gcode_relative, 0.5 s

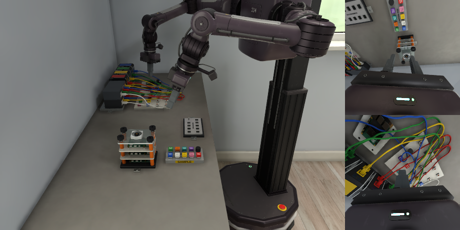R 536 -360 128, 6 5 -100, -67 74 0, 0. L 555 293 249, 34 -17 -93, 47 88 1, 40. Base. Camera 732 1107 640, -19 -86 -47, -97 23 -3

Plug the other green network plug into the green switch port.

T1 G91 G1 X13.7 Y-20.0 Z-28.6 A-2.3 B2.6 C23.7 S0.0
